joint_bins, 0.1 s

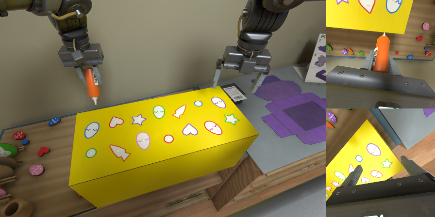R joints 141 48 -129 119 -76 28 2, 438 -366 349, 0 0 -100, -49 -87 0, 110. L joints 120 -6 -130 59 -68 48 144, 623 66 338, -1 0 -100, 18 98 0, 35. Torso joints 758. Base. Head -18 47. Camera 126 -26 673, 65 -21 -73, -31 -95 0

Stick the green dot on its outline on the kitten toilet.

128 128 128 128 128 128 128 255 125 127 128 126 129 126 128 75 128 128 128 128 128 128
